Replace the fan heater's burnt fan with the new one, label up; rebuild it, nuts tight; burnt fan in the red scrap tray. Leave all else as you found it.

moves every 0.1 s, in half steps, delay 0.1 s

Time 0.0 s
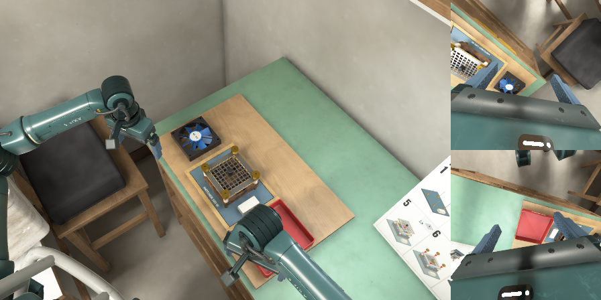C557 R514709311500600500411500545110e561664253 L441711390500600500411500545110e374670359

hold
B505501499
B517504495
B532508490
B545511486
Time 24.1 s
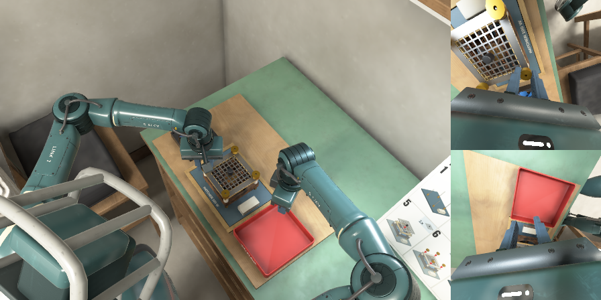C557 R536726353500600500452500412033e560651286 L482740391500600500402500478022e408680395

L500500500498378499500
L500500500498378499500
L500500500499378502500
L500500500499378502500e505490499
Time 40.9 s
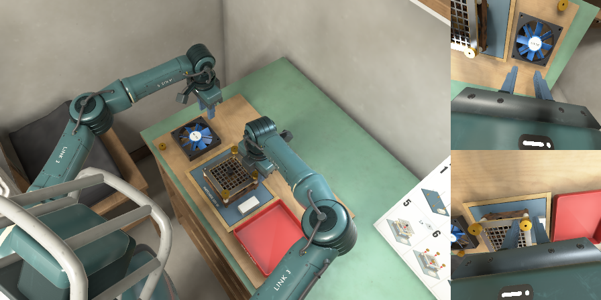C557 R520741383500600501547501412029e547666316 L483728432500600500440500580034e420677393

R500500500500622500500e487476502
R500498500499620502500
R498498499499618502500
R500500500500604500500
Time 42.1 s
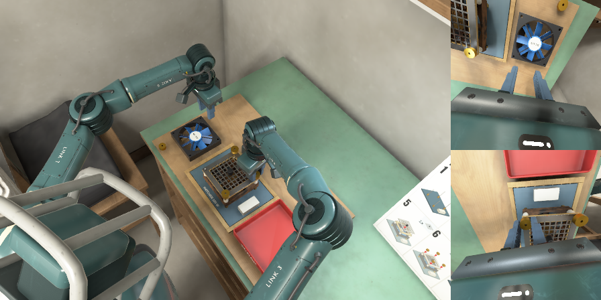C557 R520740383500600500427500431022e543660316 L483727432500600500440500580034e420677393

R500500500500466500500
R502500501500430500500
R502500501501404498500
R502500501501388498500
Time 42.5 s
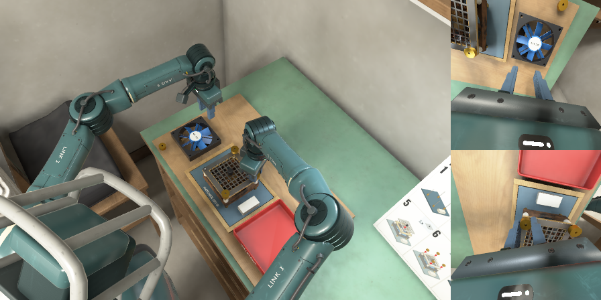C557 R520740383500600500463500407022e544662316 L483727432500600500440500580034e420677393

R502502501500380500500
R502502501502378501500
R502502501502378501500
R502502501503378499500e508512498
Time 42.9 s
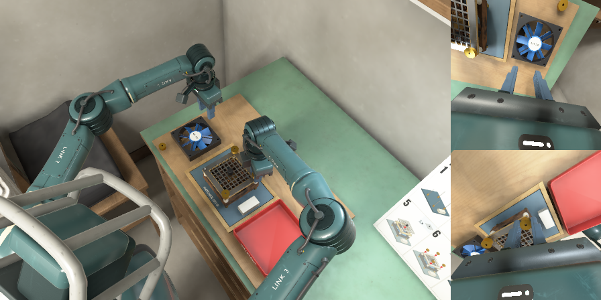C557 R519740383500600500559500419022e547667316 L483727432500600500440500580034e420677393

R502502501503380499500
R502502501502380501500
R502502501500378500500
R502502501502378501500
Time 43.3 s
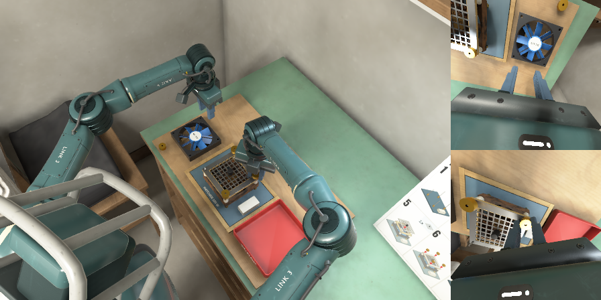C557 R520740383500600500600500496022e548670316 L483727432500600500440500580034e420677393

R502502501502378501500
R502502501502380501500e503508499
R502502501502380501500
R502502501500378500500
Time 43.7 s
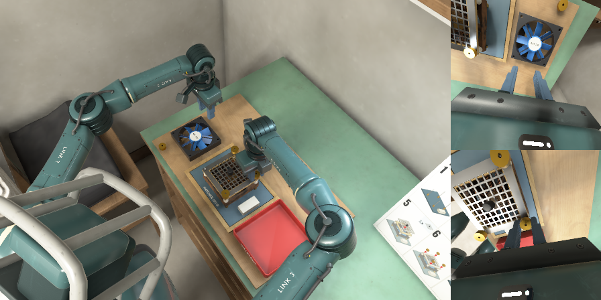C557 R520740383500600500574500567022e549672315 L483728432500600500440500580034e420678393

R502502501501378498500
R500502500502378501500
R500502500502378501500
R500502500500378500500
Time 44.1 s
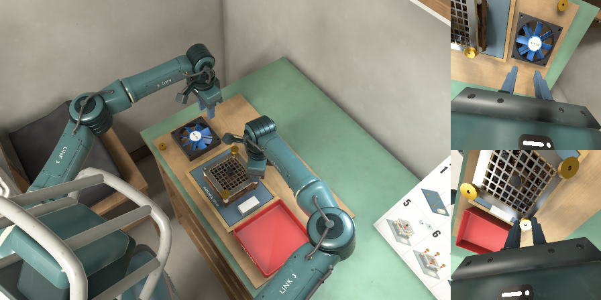C557 R520740383500600500481500598022e550675315 L483727432500600500440500580034e420678393

R501502498500380500500e503506499
R501502498502380501500
R501504498502378501500
R501504498500380500500
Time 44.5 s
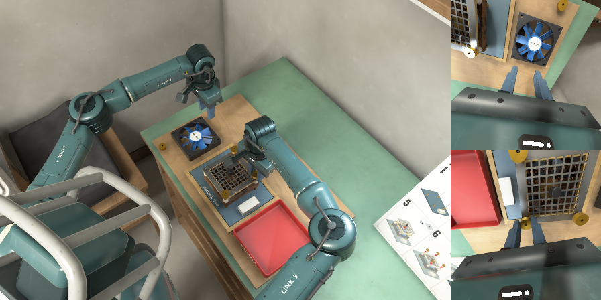C557 R519740383500600501412499547022e551677315 L483728432500600500440500580034e420677393

R501504498500396500500
R501504498500416500510
R501504498500450500507
R501502498
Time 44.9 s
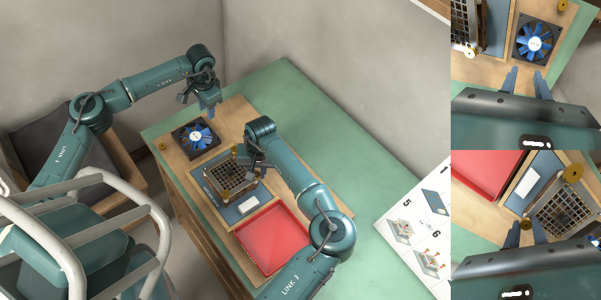C557 R520741383500600500400500499029e551679315 L483728432500600500440500580034e420677393

hold
R500498500500506500500
R500500500500534500500e497488501
R500500500500566500500
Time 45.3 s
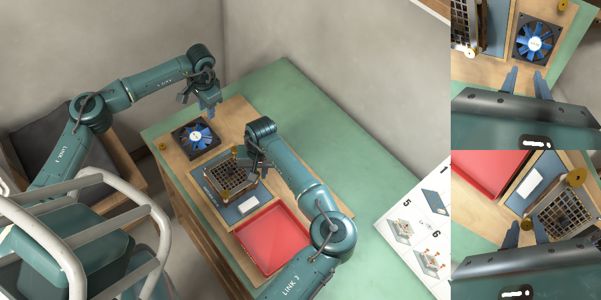C557 R520741383500600500401500515029e551678315 L483728432500600500440500580034e420677393

R499498502500594500500
R500500500498612499500
R500500500498620499500
R500500500500622500500
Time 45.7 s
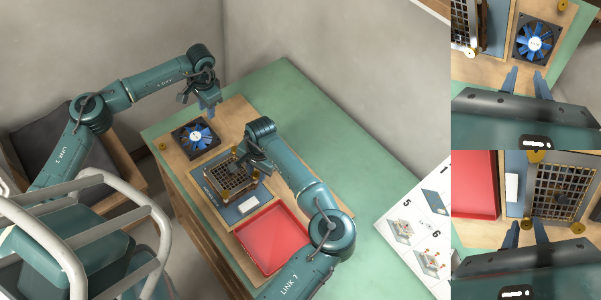C557 R520741383500600500435500576029e550676315 L483727432500600500440500580034e420677393

R500500500500622500500
R500500500500620500500
R499500502500620500500e496482500
R500500500500622500500
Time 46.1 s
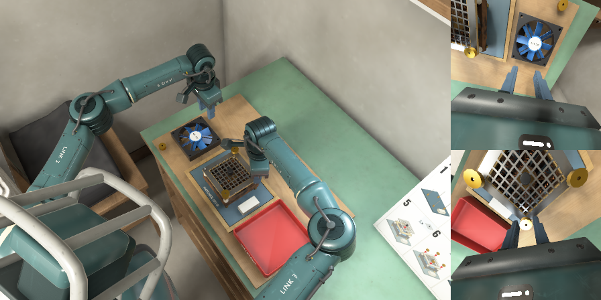C557 R520741383500600500529500596029e550674315 L483728432500600500440500580034e420677393

R500498500500622500500
R498500499500620500500
R498500499500620500500
R500500500500622500500
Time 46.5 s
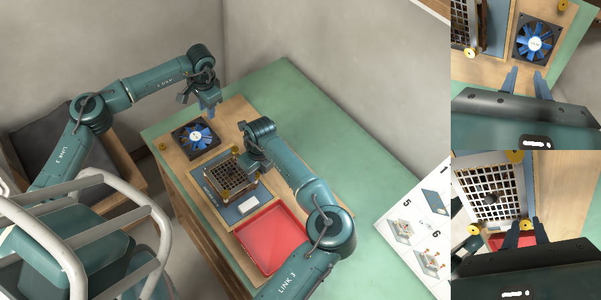C557 R520740383500600501593500537029e549671315 L483728432500600500440500580034e420677393

R500500500499622502500
R499500502499622502500
R499500502500622500500e491480504
R500500500498622499500
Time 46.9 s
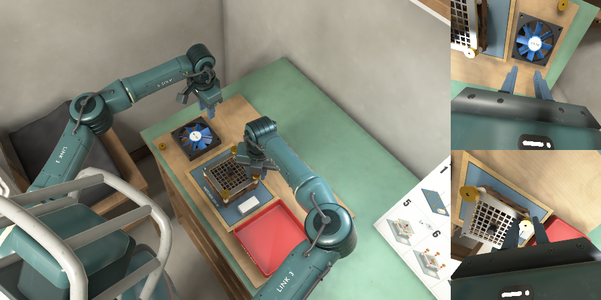C557 R520741383500600500592500460029e548669315 L483727432500600500440500580034e420677393

R500498500500620500500
R500500500500620500500
R500500500500622500500
R500500500499622502500
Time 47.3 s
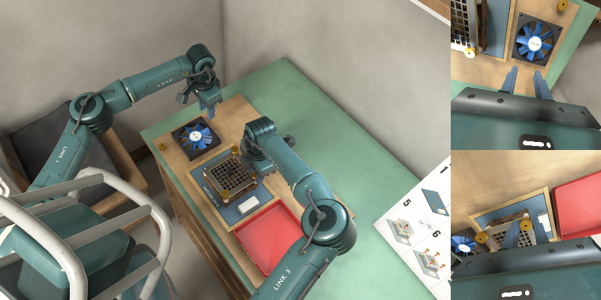C557 R520741383500600501526501403029e546665316 L483728432500600500440500580034e420677393

R500498500499620502500e486478503
R500500500500618500500
R499500502498604499500
R500500500499584502489
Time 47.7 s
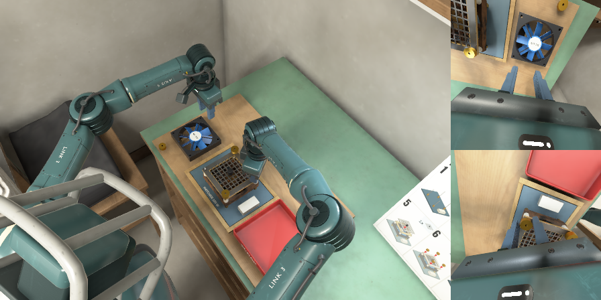C557 R520741383500600500445500417029e544661316 L483727432500600500440500580034e420677393

R500500500500550500500
R500500500500518500500
hold
hold
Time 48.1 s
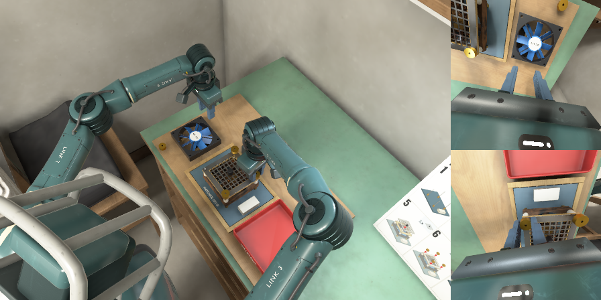C557 R520740383500600500427500431022e543660316 L483727432500600500440500580034e420677393

hold
R500500500500466500500
R500500500500430500500
R500500500500404500500
R502500501500388500500
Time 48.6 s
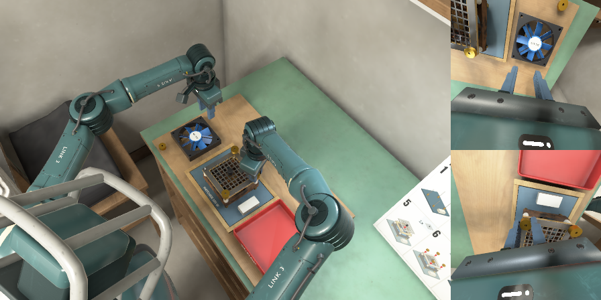C557 R520740383500600500474500404022e545662316 L483728432500600500440500580034e420677393

R502500501500380500500
R502500501500378500500
R502500501502378501500
R502500501502380501500e508514498
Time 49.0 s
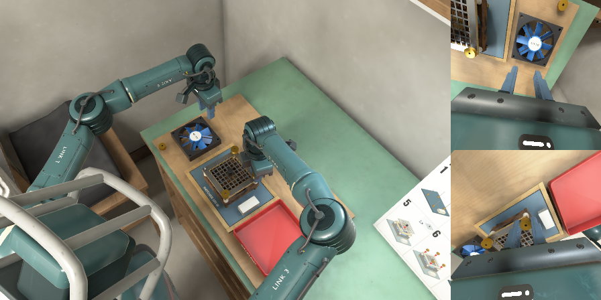C557 R520740383500600500559500419022e547667316 L483727432500600500440500580034e420677393

R502500501502380501500
R502502501503378499500
R502502501503378499500
R502502501502380501500
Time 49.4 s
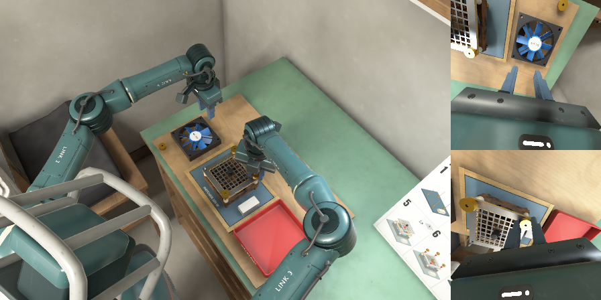C557 R520740383500600500599500485022e548670315 L483727432500600500440500580034e420677393

R502502501500380500500e503508499
R502502501500378500500
R502502501502378501500
R502502501502378501500
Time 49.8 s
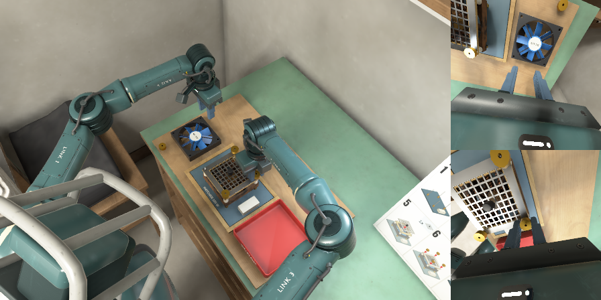C557 R520740383500600500574500568022e549672315 L483727432500600500440500580034e420677393

R503502499500378500500
R503502499500380500500
R503502499500380500500
R503502499502378501500e503506499
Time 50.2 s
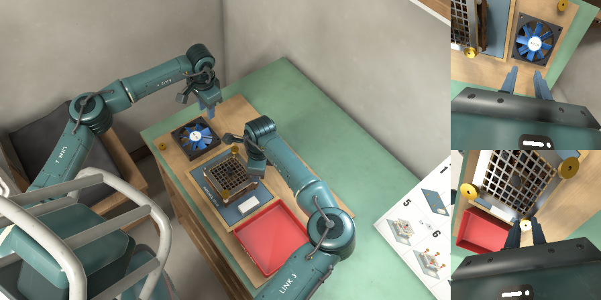C557 R520740383500600500493500600022e550675315 L483728432500600500440500580034e420677393

R501502498502378501500 L501500498
R501502498501378498500
R501502498501378498500
R501502498500382500500
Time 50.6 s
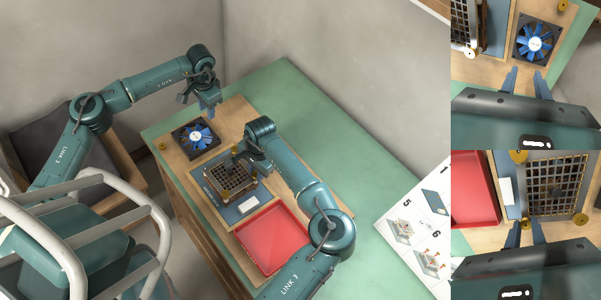C557 R519740383500600501417500556022e550677315 L483728432500600500440500580034e420677393

R501502498500396500500
R501502498500416500510
R503502499500450500507
hold
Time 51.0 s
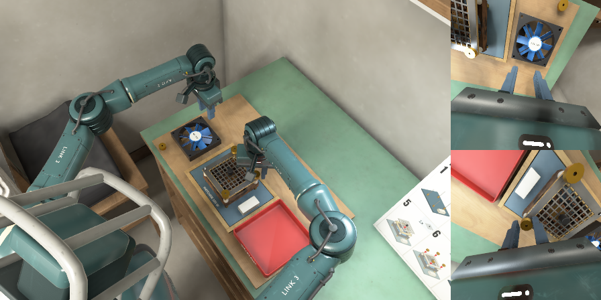C557 R520740383500600500400500498029e551679315 L483728432500600500440500580034e420677393

hold
R498500499500506500500
R498500499500532500500e497488501
R500500500500566500500
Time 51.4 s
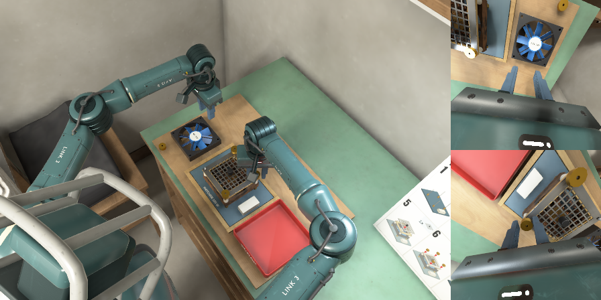C557 R520740383500600500401500515029e551678315 L483728432500600500440500580034e420678393

R499500502500594500500
R500500500500612500500
R500500500500620500500
R500500500499622502500
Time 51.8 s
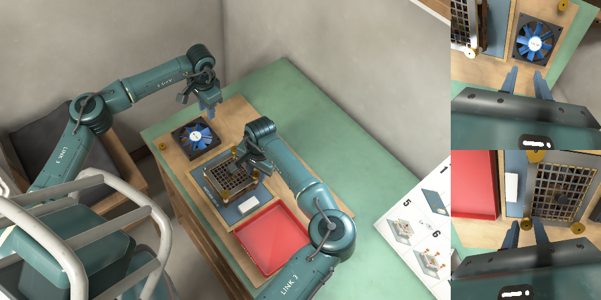C557 R520741383500600501435500576029e550676315 L483727432500600500440500580034e420678393

R500500500499622502500
R500500500500622500500
R500500500498622499500e495482501
R500500500500620500500
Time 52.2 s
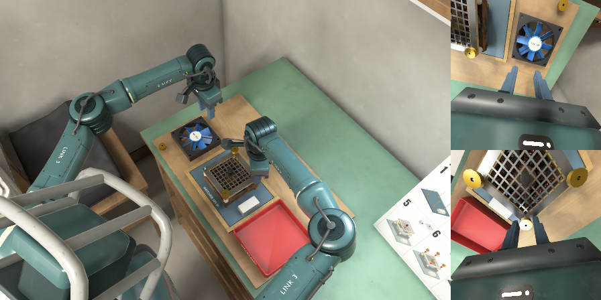C557 R520741383500600500519500598029e550674315 L483727432500600500440500580034e420678393

R499498502500620500500
R498500499500622500500
R500500500500622500500
R500500500500620500500
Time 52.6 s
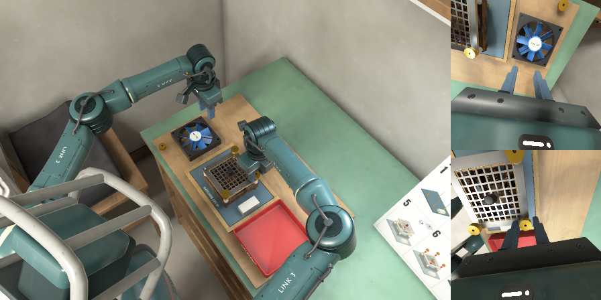C557 R520741383500600501588500547029e549672315 L483728432500600500440500580034e420678393

R500500500500622500500
R500500500499622502500e493484503
R499500502499620502500
R500498500498620499500
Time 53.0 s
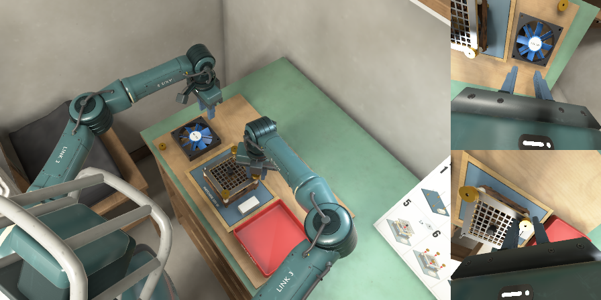C557 R520741383500600500587500450029e548669315 L483727432500600500440500580034e420677393

R500500500498622499500
R500500500500622500500
R500500500500622500500
R497500501500620500500e487476502
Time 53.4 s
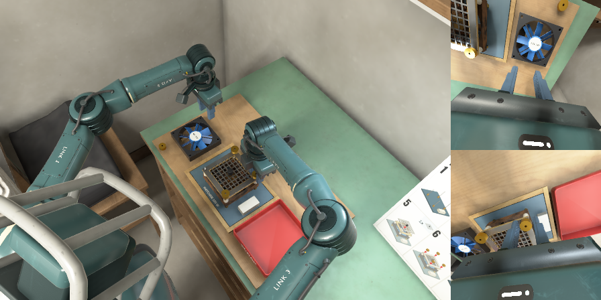C557 R520741383500600500515500401029e547666316 L483728432500600500440500580034e420677393

R500500500500620500500
R500498500500618500500
R500500500499606502500
R500500500499584502489
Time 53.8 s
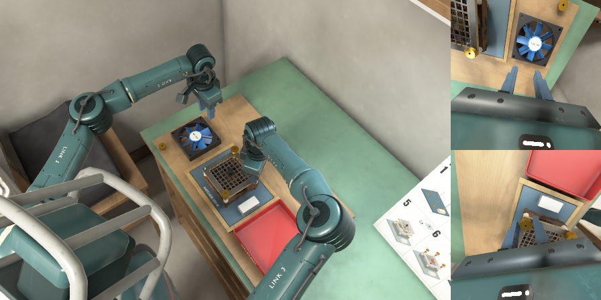C557 R520741383500600501444500417029e544661316 L483728432500600500440500580034e420677393

R500500500500548500500
R500498500500518500500
hold
hold
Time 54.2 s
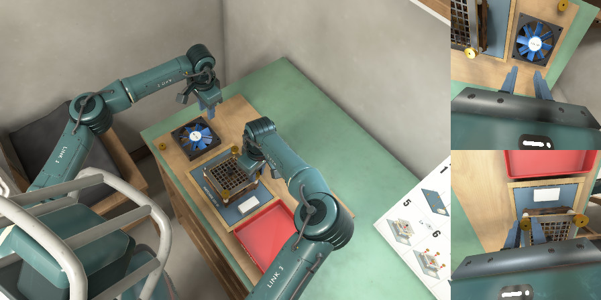C557 R520741383500600500428500431022e544661316 L483728432500600500440500580034e420677393

hold
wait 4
R500498500500466500500
R500498500500430500500
R500498500500404500500
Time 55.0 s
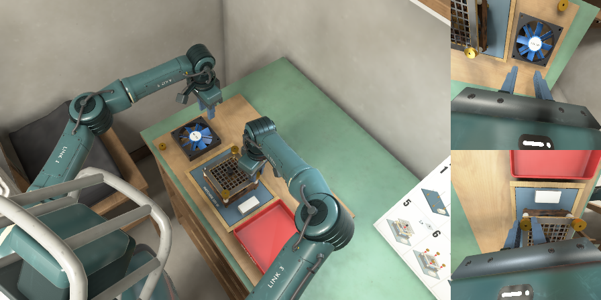C557 R520741383500600500447500415022e544662316 L483728432500600500440500580034e420677393

R500498500501388498500
R500498500501380498500
R500498500500378500500
R500498500500380500500
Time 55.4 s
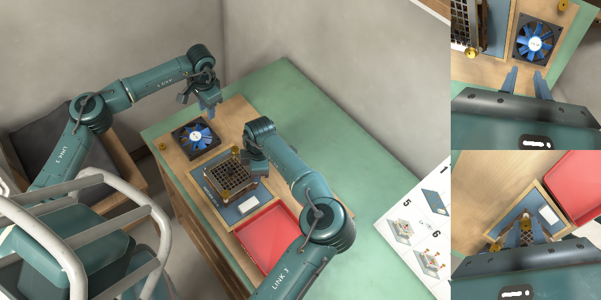C557 R520740383500600500529500404022e547666316 L483728432500600500440500580034e420677393

R500498500502380501500e508514498
R500498500502378501500
R501498498500378500500
R501498498500378500500
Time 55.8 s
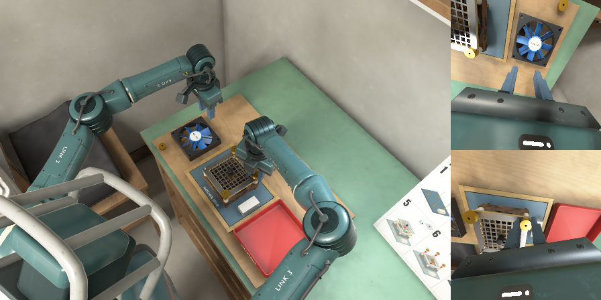C557 R520740383500600500597500474022e548669315 L483728432500600500440500580034e420677393

R501500498500380500500
R501500498500380500500e504506498
R501500498502378501500
R501500498500378500500
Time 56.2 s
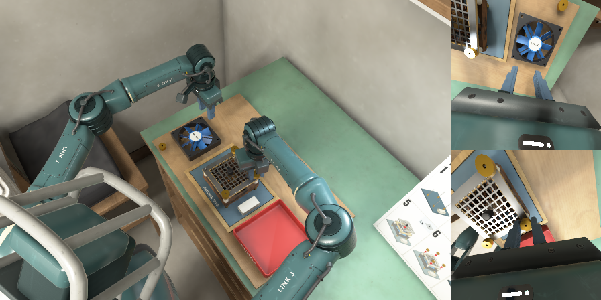C557 R519740383500600501581500559022e549672315 L483728432500600500440500580034e420677393

R503500499500378500500
R503500499500378500500
R503500499500380500500
R503500499500380500500
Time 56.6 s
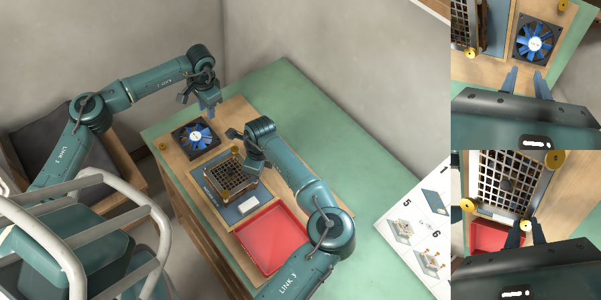C557 R519740383500600500504500600022e550675315 L483728432500600500440500580034e420677393

R503500499500378500500e501502498
R503500499502378501500
R503500499502378501500
R503500499500380500500
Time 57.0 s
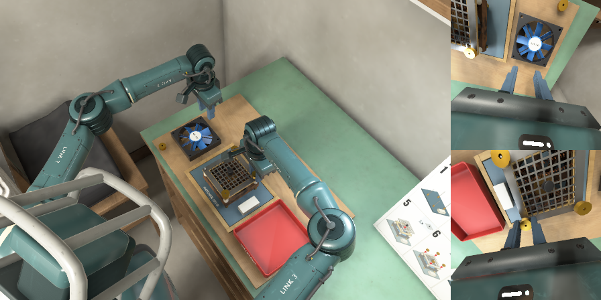C557 R519740383500600500432500573022e550676315 L483728432500600500440500580034e420678393

R503500499500382500500
R503500499500396500500 L500500500
R503500499502416501510
R503500499502450501507
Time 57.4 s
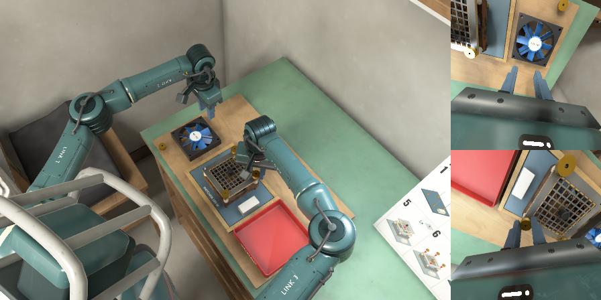C557 R520740383500600500400500506023e551678315 L483728432500600500440500580034e420678393

hold
hold
R498500499500506500500
R498500499498536499500
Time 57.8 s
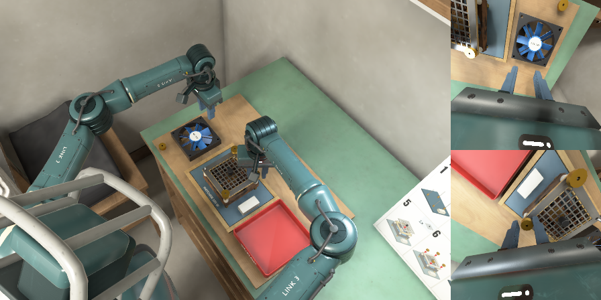C557 R520740383500600500400500500029e551679315 L483728432500600500440500580034e420678393

R500500500498572499500e496490502
R499500502500600500500
R500500500500614500500
R500502500500620500500
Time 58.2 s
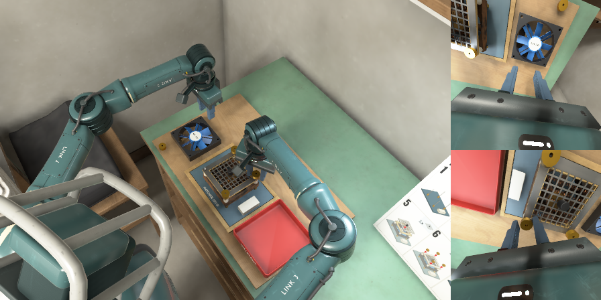C557 R520740383500600500429500570029e551677315 L483728432500600500440500580034e420677393

R500500500500622500500
R500500500500622500500e497486501
R500500500498622499500
R500500500500620500500
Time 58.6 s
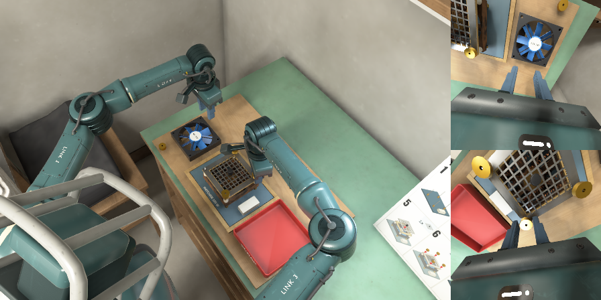C557 R520740383500600500511500599029e550675315 L483728432500600500440500580034e420677393

R500500500500620500500
R500498500500622500500
R499498502500622500500e495484501
R500500500500622500500
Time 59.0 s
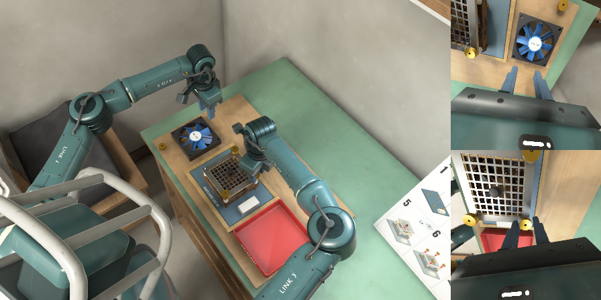C557 R520740383500600501584499554029e549673315 L483728432500600500440500580034e420677393

R500500500500622500500
R498500499499620502500
R500500500500620500500
R500500500500622500500e492480502
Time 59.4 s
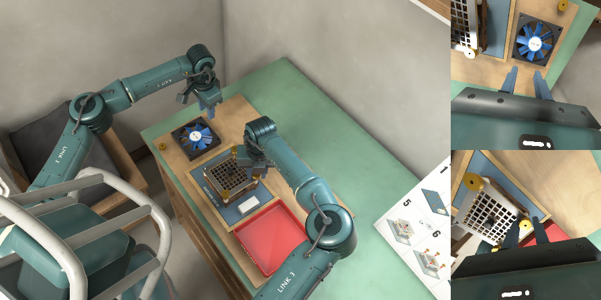C557 R520740383500600500598500479029e549670315 L483728432500600500440500580034e420677393

R499500502500622500500
R499498502500622500500
R500500500499620502500
R500500500499610502500
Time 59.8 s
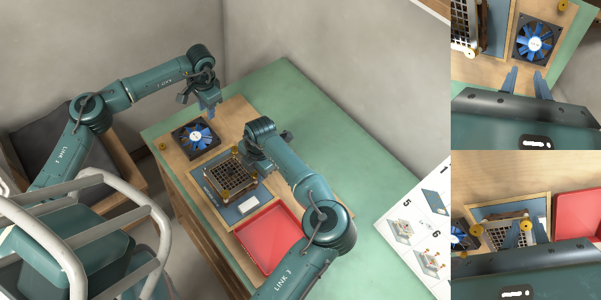C557 R520740383500600501544501410029e547666315 L483728432500600500440500580034e420677393

R500500500500596500489
R500500500498558499500
hold
R500500500500502500500
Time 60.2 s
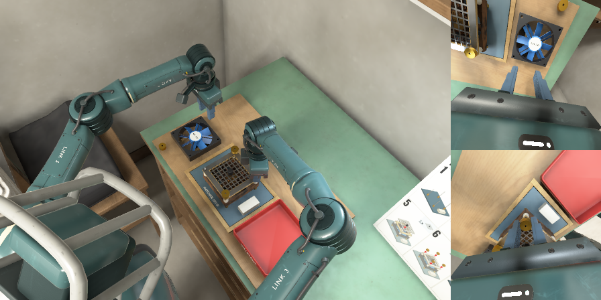C557 R520740383500600500500500400022e546665316 L483728432500600500440500580034e420677393

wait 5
R500502500
hold
hold
R500502500500464500500
R500502500500426500500
R500502500500398500500
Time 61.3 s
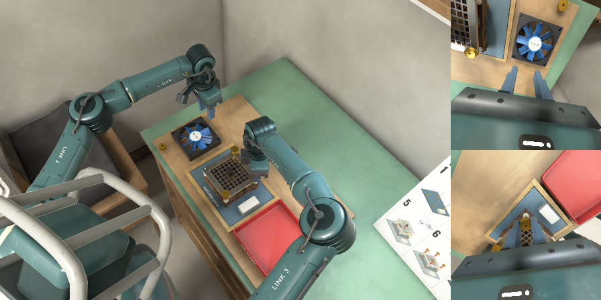C557 R520740383500600500526500403022e547666316 L483728432500600500440500580034e420677393

R500502500500384500500e507512497
R501502498502380501500
R501502498502378501500
R501502498500378500500
